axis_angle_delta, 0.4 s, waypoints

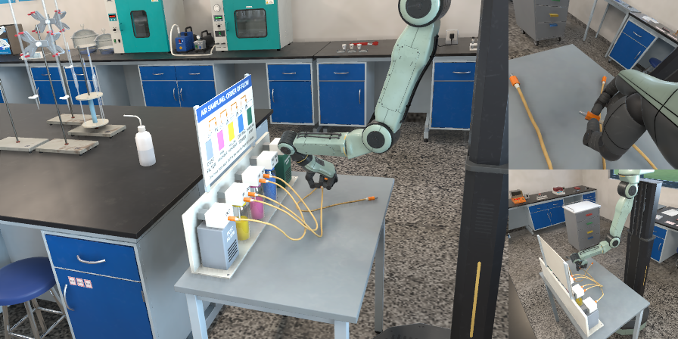R 445 -175 63, 11 -19 -97, -92 -38 -3, 0, tips 22 42 128, 24 68 130, 8 54 76, -13 51 67. Base. Camera -85 1458 895, 41 -82 -39, -91 -41 -9

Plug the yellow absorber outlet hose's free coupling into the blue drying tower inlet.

position: -0.2 0.5 7.6; rotation: -0.01 -0.05 1.00 25.9; thumb: 0.3 2.1 -1.2; index: 0.4 -2.0 -1.3; middle: 0.0 0.0 0.0; ring: 0.0 -0.1 0.0
base: 0.0 0.0 0.0
